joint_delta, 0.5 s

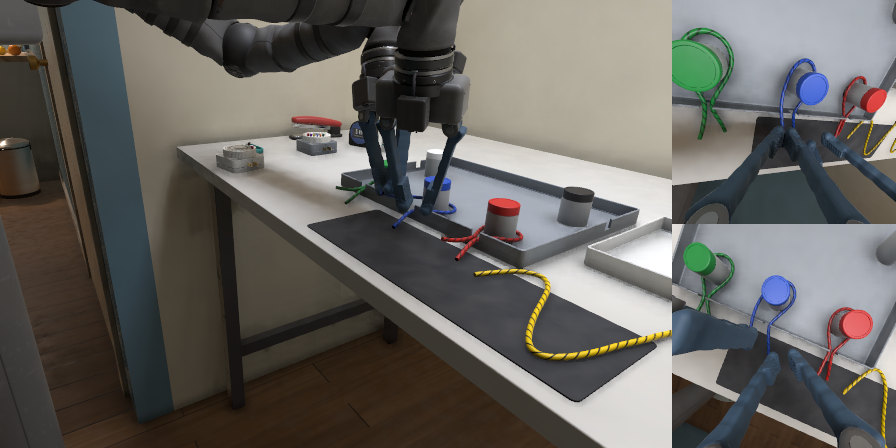R joints 71 -11 -64 34 93 -96 -8, 655 113 851, 3 22 -97, 97 -22 -2, 13. L joints 49 33 -46 86 97 -103 116, 614 172 849, 15 -32 -94, 71 -63 32, 1. Camera 657 -457 1042, -17 91 -38, 98 20 2

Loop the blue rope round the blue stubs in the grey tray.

R516538545458540491351500 L508447496444450517621499
